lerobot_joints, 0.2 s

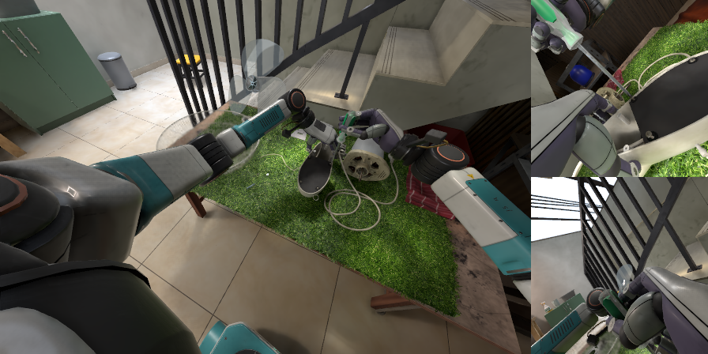R joints 67 26 -61 78 -36 32 164, 630 90 271, -34 93 -18, 88 37 28, 9, tips 17 33 121, 21 60 122, 4 54 121, -12 55 118, -27 56 107. L joints 62 24 -33 61 81 -72 -75, 697 130 94, 20 -15 -97, -14 97 -18, 71, tips 15 -7 122, 20 -96 121, 3 -89 123, -12 -87 119, -28 -88 105. Torso joints 185. Camera 174 41 544, 53 35 -77, 55 -84 0
{"right_j1.pos": 67.1, "right_j2.pos": 26.1, "right_j3.pos": -60.5, "right_j4.pos": 78.2, "right_j5.pos": -36.0, "right_j6.pos": 32.1, "right_j7.pos": 164.3, "right_grip.pos": 9, "right_thumb_x.pos": 16.6, "right_thumb_y.pos": 33.5, "right_thumb_z.pos": 120.9, "right_index_x.pos": 21.0, "right_index_y.pos": 59.7, "right_index_z.pos": 122.2, "right_middle_x.pos": 4.4, "right_middle_y.pos": 54.4, "right_middle_z.pos": 120.7, "right_ring_x.pos": -11.7, "right_ring_y.pos": 55.2, "right_ring_z.pos": 118.3, "right_little_x.pos": -27.5, "right_little_y.pos": 55.7, "right_little_z.pos": 107.3, "left_j1.pos": 62.1, "left_j2.pos": 24.0, "left_j3.pos": -33.0, "left_j4.pos": 61.0, "left_j5.pos": 81.1, "left_j6.pos": -71.6, "left_j7.pos": -75.1, "left_grip.pos": 76, "left_thumb_x.pos": 15.1, "left_thumb_y.pos": -6.8, "left_thumb_z.pos": 122.1, "left_index_x.pos": 20.4, "left_index_y.pos": -95.9, "left_index_z.pos": 121.1, "left_middle_x.pos": 3.4, "left_middle_y.pos": -88.7, "left_middle_z.pos": 122.9, "left_ring_x.pos": -12.2, "left_ring_y.pos": -86.7, "left_ring_z.pos": 119.3, "left_little_x.pos": -27.6, "left_little_y.pos": -88.0, "left_little_z.pos": 104.6, "t1.pos": 184.8}

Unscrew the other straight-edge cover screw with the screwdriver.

{"right_j1.pos": 72.7, "right_j2.pos": 20.1, "right_j3.pos": -61.6, "right_j4.pos": 62.6, "right_j5.pos": -34.7, "right_j6.pos": 53.1, "right_j7.pos": 161.5, "right_grip.pos": 0, "right_thumb_x.pos": 16.1, "right_thumb_y.pos": 62.4, "right_thumb_z.pos": 106.9, "right_index_x.pos": 20.2, "right_index_y.pos": 45.7, "right_index_z.pos": 118.3, "right_middle_x.pos": 4.8, "right_middle_y.pos": 48.7, "right_middle_z.pos": 118.2, "right_ring_x.pos": -12.1, "right_ring_y.pos": 52.5, "right_ring_z.pos": 117.5, "right_little_x.pos": -27.4, "right_little_y.pos": 55.6, "right_little_z.pos": 107.6, "left_j1.pos": 62.0, "left_j2.pos": 24.0, "left_j3.pos": -32.9, "left_j4.pos": 60.6, "left_j5.pos": 81.4, "left_j6.pos": -71.6, "left_j7.pos": -75.6, "left_grip.pos": 60, "left_thumb_x.pos": 16.7, "left_thumb_y.pos": -20.9, "left_thumb_z.pos": 121.2, "left_index_x.pos": 20.3, "left_index_y.pos": -90.8, "left_index_z.pos": 122.1, "left_middle_x.pos": 3.8, "left_middle_y.pos": -81.3, "left_middle_z.pos": 122.9, "left_ring_x.pos": -12.0, "left_ring_y.pos": -85.6, "left_ring_z.pos": 119.4, "left_little_x.pos": -27.6, "left_little_y.pos": -88.1, "left_little_z.pos": 104.9, "t1.pos": 185.2}
